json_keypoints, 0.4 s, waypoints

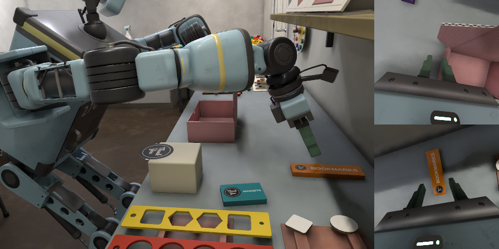R 754 -245 73, 42 0 -91, 0 -100 0, 59. L 532 148 104, 47 1 -88, 1 -100 0, 24. Base. Camera 621 -842 349, -21 91 -36, 98 20 -7
{"right": {"points": [703.4, -245.6, 181.7, 754.0, -205.8, 73.0, 754.1, -284.8, 72.8]}, "left": {"points": [475.7, 146.9, 210.1, 532.1, 125.8, 103.9, 531.6, 170.2, 104.1]}, "base": [0.0, 0.0, 0.000]}

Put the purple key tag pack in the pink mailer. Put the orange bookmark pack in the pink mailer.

{"right": {"points": [726.9, -247.7, 170.0, 778.5, -208.0, 61.8, 778.6, -286.9, 61.6]}, "left": {"points": [533.7, 217.0, 227.7, 581.8, 176.2, 117.7, 581.1, 258.6, 117.7]}}
